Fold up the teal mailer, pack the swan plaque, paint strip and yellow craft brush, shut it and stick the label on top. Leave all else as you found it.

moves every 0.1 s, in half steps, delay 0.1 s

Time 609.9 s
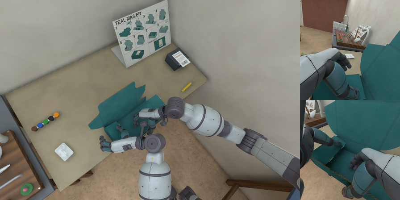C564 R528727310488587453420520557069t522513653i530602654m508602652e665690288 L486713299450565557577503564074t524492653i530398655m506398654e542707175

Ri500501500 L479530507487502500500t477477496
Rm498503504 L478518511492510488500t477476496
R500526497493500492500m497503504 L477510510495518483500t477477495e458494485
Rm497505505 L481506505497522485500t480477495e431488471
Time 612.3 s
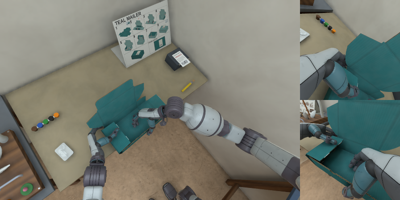C564 R528726310488588453420520557068t521513653i530603654m506601654e665690288 L484714306558532575581465453069t524487653i530398655m506396655e482676140

Rm496523503 L503492492496506492500m499502500
L495486496494506488500t497500500m499504499
Rt500500501m496524502 L489486501495504491500
Rm496525502 Lm500504499
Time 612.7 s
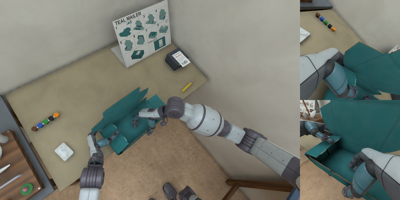C564 R528726310488588453420520557068t521513653i530603654m506601654e665690288 L485711305562531572577460451069t521486653i530398655m505396655e477672139

Lm500504500
Rm496526502 Lt500499501
Rt501501499 Lm500504500
Rm496526502 L499506502498502499500t500502501i500497500m500501500
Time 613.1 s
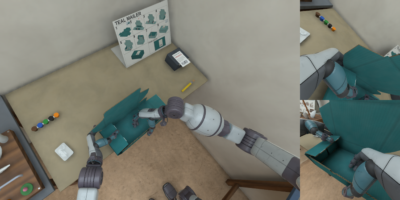C564 R528726309488587453420520557070t521512654i530603654m506602654e665690288 L484711305562531572577459451068t520486653i530398655m506397655e476670139

L498506499500508500500t500507500i500494500m500497499
Rm496527502 L494508495500514500500t500511499i500491500m500492499
L492510494501516498500t501513499i500490500m500488499
Rt499500500 L489510494501514498500t501513500i500489500m500485500e449438513
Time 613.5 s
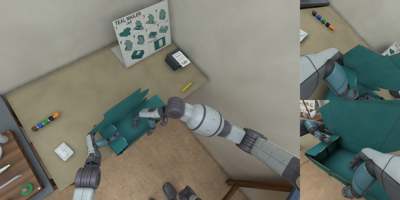C564 R528726309488588453420520557069t522513653i530603654m506602654e665690288 L485712304568530567572459444088t521497653i530389655m506388654e469663141

L491508493501514498500t501515499i500489500m500484500e452438515
L488508493500514500500t500514498i500491500m500486499e459444516
Rm496527502 L489508494502514501500t500506499m500491499e472460513
Rt500500501 L491508495502514501500t499499501i500498500m500501500e487482507
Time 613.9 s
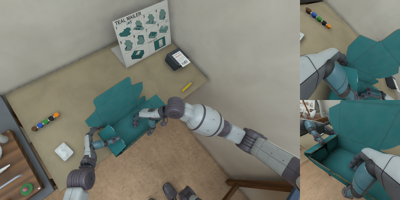C564 R528726309488588453420520557070t521513653i530603654m506602654e665690288 L483712302573530561568460438119t522513652i530376655m506371654e462653143

Rm495528502 L494508495501514498500t499495502m500506501e504508501
L494506495501516498500t499493502i500501500m500502501e515524497
L494508495503516500500t499490502i500505501m500501501
L497510495503516500500t500487502i500508502m500503501
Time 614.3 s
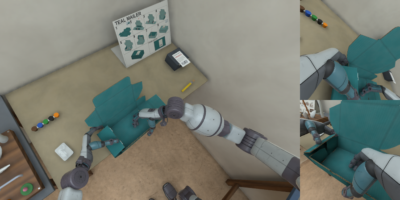C564 R528726309488588453420520557071t521511654i530603654m506602654e665690288 L483713299580529553561461430114t522508654i530375655m506372654e462653144

L495510496500514500500t500483502i499512502m500506501
Rm495528501 L497508498500514500500t500486502
Rm495529501 L497508498503514500500
Rt499502499 L497508498503514500500t499498500m500502500
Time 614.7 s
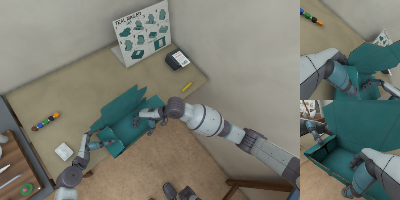C564 R528726309488588453420520557071t521511654i530603654m506602654e665690288 L482714297585528544552463423089t523490657i530385656m506377655e465659144

L496508499501514498500t499504499i500499500m500501500
L496508499501514498500t499508498i500498499m500500499
Rt500501500 L497508500t499509498i500497499m500499499
Lt499507498i500497499
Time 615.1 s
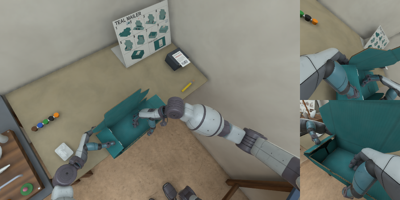C564 R528726309489588453420520557070t521513653i530603654m506603654e665690288 L482714296589527537545464418095t522495655i530383656m506376654e467661146

Li500499500
hold
Lt500501500m499502501
Lt500502500i500499500
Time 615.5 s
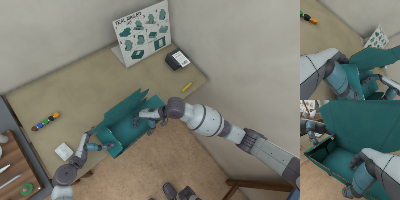C564 R528726309489588453420520557069t521513653i530603654m506603654e665690288 L482714296589527537545464418102t522500654i530382655m506375654e467662146

Rt500500501 L502504507499496502500
L508502509499490504500m500501500
Rm495528502 L514502511499488507500
L514500511499488507500
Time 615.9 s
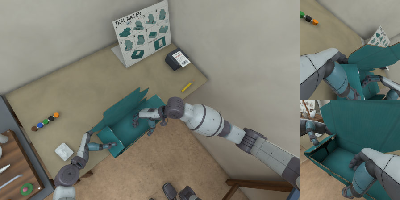C564 R528726309489588453420520557071t521512654i530603654m506603654e665690288 L483714297586529541550465421104t522502654i530381655m506375654e466661145

Rt500501500 L513502513499486507500i500500499
L511504512499484507500
L510506510499484507500
Rt500502499 L509506507499486507500t499501500e469452506
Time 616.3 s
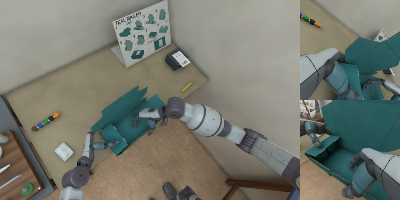C564 R528726309489588453420520557071t521512654i530603654m506603654e665690288 L486714299580534550560468426104t522502654i530380654m506375654e464656144

L512506507499488507500e482472504
L511506506499488507500e509510489
Rt500501500 L511512506499488504500e531544481
L509508507501486506500e543560478
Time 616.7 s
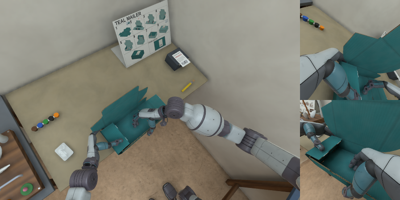C564 R528726309489588453420520557069t521513653i530603654m506603654e665690288 L488715300573538557568472432106t522503654i530380654m506374654e461652143

L508510509499486507500e556568475
L507510508501484508500e564574474
Rt500500501 L502510507501482508500
L503512505501482508500
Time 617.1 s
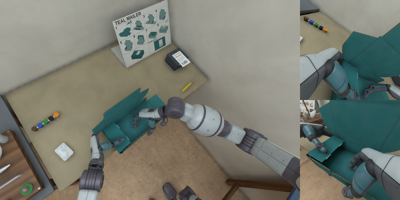C564 R528726309488588453420520557070t521513653i530603654m506603654e665690288 L490716301564542565577476440106t522504654i530380654m506376654e474668137

L500510503500482510500
L499510502500482510500
Rt500501500 L497508500501484508500
L496508499499484507500
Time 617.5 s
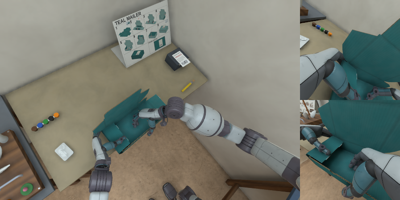C564 R528726309488587453420520557071t521512654i530603654m506603654e665690288 L489717301554545571583481448107t523504654i531378654m506376655e485678135

L496508499499484507500
Rt500502499 L496510499
hold
hold
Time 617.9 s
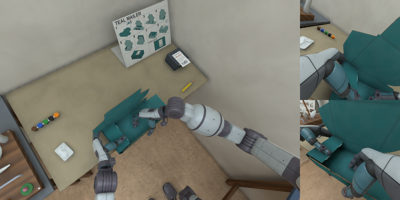C564 R528726309488587453420520557070t521513653i530603654m506603654e665690288 L489717301548547574587484454108t524505654i531378654m506376655e494685134

hold
L495508493497486500500
L493508487493474499500
Rt500500501 L494508482493468499500
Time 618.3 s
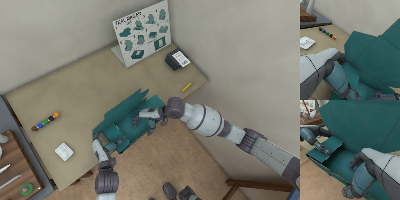C564 R528726309488588453420520557069t521513653i530603654m506603654e665690288 L488717300544547576590484459109t524506653i532377654m506376655e496686134

Rm495527502 L494508482493468499500e592550499
L494508482493468499500
L491504485493470499500
L493506492
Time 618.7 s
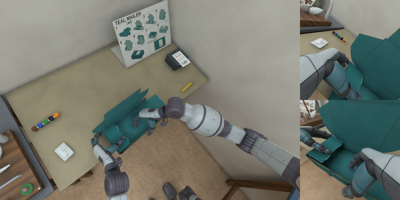C564 R528726309488587453420520557071t521512654i530603654m506603654e665690288 L486717297527551582596481480108t524505654i530378654m506376655e514696133

L496506499497492500500t497502500i500497501
Rt500500499 Lt497504499i500496500
Lt496503499
L498506503497498500500t497499500i500501500m500502500
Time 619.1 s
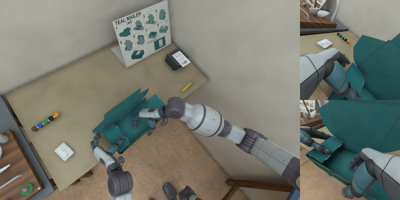C564 R528726309488587453420520557071t521512653i530603654m506603654e665690288 L486717296522552582597481486111t524507653i530377655m506376655e521699135

Rt500501500m495526502 L498504499494486501500t498495500i500505500m500505500
L497502495492474501500t498491500i500508500m500508500
L498500493490468503500t498488500i500510500m500510500e579530535
L497498495489464501500t498486500i500510500m500510500
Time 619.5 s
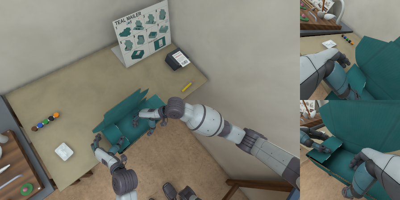C564 R528726309488588453420520557071t521512653i530603654m506603654e665690288 L485717294513555583598480498100t523504653i530384655m506383654e528702137

L497500498490464500500t498487500i500510500m500511500e573524550
L497504500491466498500t498487500i500510500m500511500e545516546
Rm495525502 L496504505491468498500t498497500i500501500m499500500e516508544
Rt500501501 L497504508492468497500t498492500i500503500m500501500e501504544
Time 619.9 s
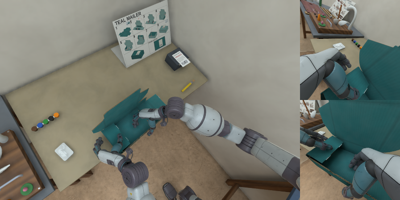C564 R528726309488587453420520557070t521512653i530603654m506603654e665690288 L485716293493560580595479523076t523493653i530396655m506396655e541707146

L494504511494470498500t499486500i500507500m500503500e490502545
Rm495525503 L497506513494472495500t500480499i500512499m500507499e482500545
L496506515494476495500t499480499i500511499m500507499e476498543
L493508515495478493500t499481498i500509499m500507499e470496540
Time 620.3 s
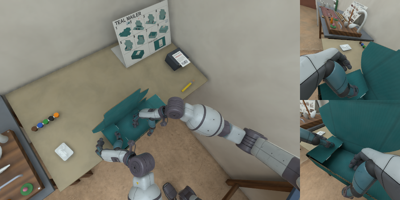C564 R528726309488587453420520556071t521512654i530603654m506604654e665690288 L485715294478562575587477544056t524480653i530407654m506401654e539707157

Rm495524502 L493510515495480493500t496503500i500494501m500500501e467494538
L493510515495480493500t495507500e467492538
L495510516498482493500t495509500e476494537
L498510516499484492500t496506500e487496536
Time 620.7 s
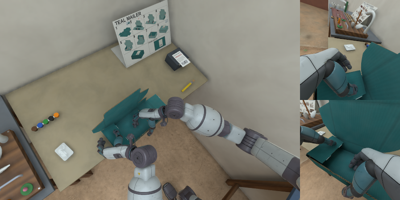C564 R528726309488588453420520557071t521512654i530603654m506603654e665690288 L484716296472564572579473555061t522483653i530402655m506401655e534706162

Rt500501499 L498508516499486489500t497503500e501498534
Rm495524503 L496504515500488490500
L497504510499492494500t499499500
hold
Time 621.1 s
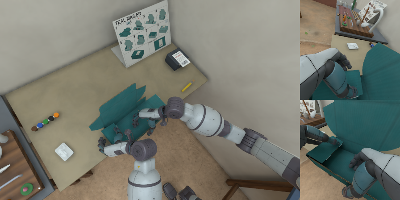C564 R528726309488588453420520557070t521513653i530603654m506603654e665690288 L484716298470565569572467562066t519487653i530401655m506401655e534706169

Lt500497500
hold
Lt501499500i500502500m500502500
L501504506i500505500m500506500
Rt500501501 L504504508500498500500t502499500i500509500m500509500
L507506508i500505500m500505500
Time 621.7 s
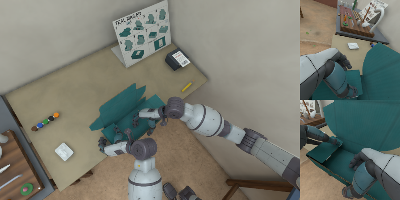C564 R528726309488588453420520557070t521513653i530603654m506603654e665690288 L484716298470566569571468562063t520486653i530403655m506404655e534706170

L507506508497498500500i500506500m500505500
Rt500501500 L504506508495498503500t500495500i500503499m500501499
L503506510494498508500t500488500i500506499m500504499
L503508510494500511500t500482498i500509498m500506498
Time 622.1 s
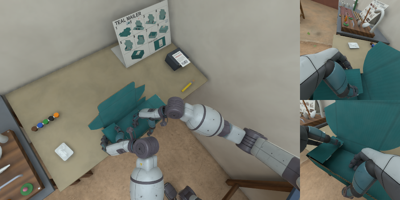C564 R528726309488588453420520557070t521512654i530603654m506603654e665690288 L486716299468566568571469564055t522485653i530411655m506409655e536706172

L503510510494500511500t500482498i500509498
L499510507490500513500t500485498i500512498m500510498
L501510506488500516500i500511498m500510498e488496511
L501512506486500517500t499492498i500510498m500509498e487496510
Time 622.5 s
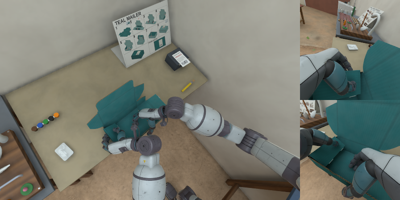C564 R528726309488588453420520557070t521512653i530603654m506603654e665690288 L486717299462566564573478565033t523469652i530418653m506415653e535706173

L499512507488500516500t499494499i500506499m500506500e491498511
Rm495525503 L499510507493500509500t499498500i500503500m500503501e497498508
Lt498500500i500501500m500501500e499500504
Lt498502500i499501500m500501500
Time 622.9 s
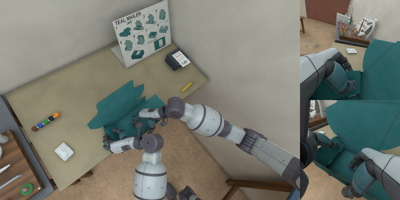C564 R528726309488588453420520557070t521512653i530603654m506603654e665690288 L486718299455566559574491566028t523468652i530421654m506419654e533705175

Rm495525502 Lt498503500i499500500
Lt497504501i500499501m500500501
L497510508496500502500
L495512506493500505500
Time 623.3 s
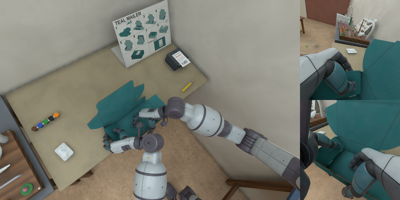C564 R528726309488588453420520557070t521512653i530603654m506603654e665690288 L486718299455566559574491566032t523472653i530420654m506419654e533705175

L495514506492500507500t498501500
L494516508491500505500
L494516508491500505500t499500500
Rt500500499 L494516508489500507500i500500499
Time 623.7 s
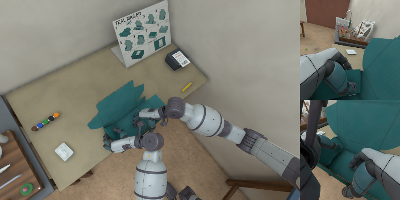C564 R528726309488588453420520557070t521512653i530603654m506603654e665690288 L486719300452567556574498567036t522475653i530419655m506419655e533705177

L494516508491500508500
L492516507492500507500
L492518507491500505500
L492520507489500507500
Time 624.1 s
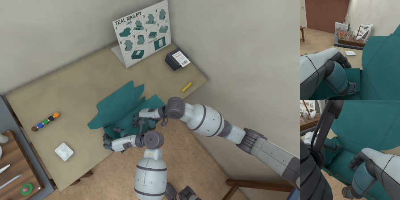C564 R528726309488588453420520557071t521512653i530603654m506603654e665690288 L486720300448567553574505567037t524476653i530418654m506419655e532704178

L489520507489500507500
Rt500501501 L489520507489500507500
L491518505
hold
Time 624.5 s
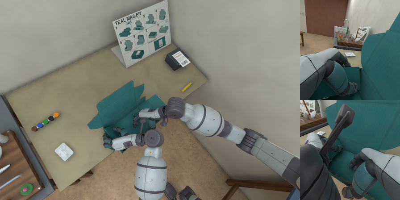C564 R528726309488588453420519557071t521512653i530603654m506603654e665690288 L485722301445568549574512566038t526477653i530418654m506419655e532704180

hold
Rt500500501i500502500m495526502 L490510503502498494500e494500498
Rt500496500i500505500m495530501 L493506502508498486500
Rt500495500m495531501 L496500502512498482500
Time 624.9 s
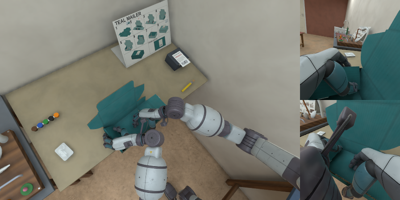C564 R528726309488588453420519557072t521511654i530604654m506604654e665690288 L486722301446568550574511566039t526477654i530417654m506419655e531704180

Rm495532500 L500496500512498482500
Rt500498500 L502492501514498483500
R502532501m495533500 L502492501514500483500
R506516505m495534500 L500496503509500489500
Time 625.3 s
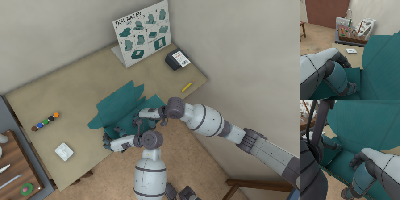C564 R528726309488588453420520557079t521506654i530608654m506604654e665690288 L486720301454569556574495567039t522477654i530417654m505417656e534705178

R514498511m495534499
R519480521
R524466524t500505500i500497500m500497500
R524448527500502497500t501517500i500489500m503473501
